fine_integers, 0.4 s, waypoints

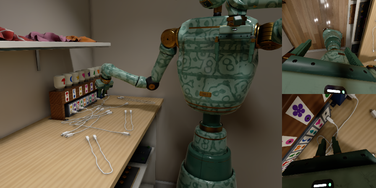R 153 -707 77, -15 -48 -86, -95 30 0, 21. L 295 141 359, 0 0 -100, 0 -100 0, 110. Base. Camera 1195 317 412, -81 -54 -22, -56 83 0
15309,-70687,7665,15814,-21650,4347,2057,29458,14078,35861,-31407,-27,4,11000,0,0,0

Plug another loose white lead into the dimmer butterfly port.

20122,-67162,6750,10390,-24255,2806,2057,29463,14080,35855,-31415,-29,10,11000,5,-13,0
